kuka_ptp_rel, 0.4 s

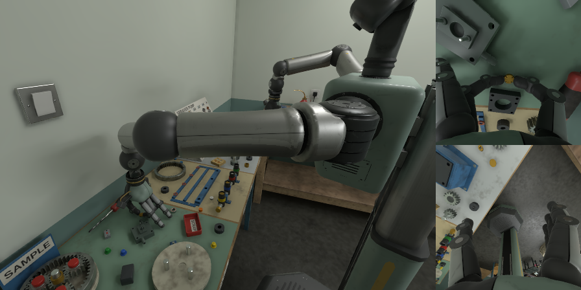R joints 136 56 -139 114 -74 18 -102, 471 -364 175, 0 -1 -100, -48 -88 1, 126, tips 0 -75 145, 23 74 147, 0 74 147, -23 74 147. L joints 90 47 -111 72 -71 6 -44, 587 403 1, -1 1 -100, 94 34 -1, 14, tips 0 17 129, 23 -100 132, 0 -14 131, -23 -102 130. Torso joints 720. Base. Camera 26 685 553, 56 -72 -42, -78 -63 3

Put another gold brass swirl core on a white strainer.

R: PTP_REL {A1 -0.05, A2 -0.07, A3 0.01, A4 -0.06, A5 0.02, A6 0.03, A7 0.00}
L: PTP_REL {A1 -0.02, A2 -0.06, A3 -0.02, A4 -0.12, A5 0.01, A6 0.05, A7 -0.06}
L: GRIP(0.0)
L: SET_thumb({thumb_x 0.0, thumb_y -2.1, thumb_z -0.1})
L: SET_index({index_x 0.0, index_y 3.8, index_z 4.0})
L: SET_middle({middle_x 0.0, middle_y 1.1, middle_z -0.6})
L: SET_ring({ring_x 0.0, ring_y 6.4, ring_z 5.4})
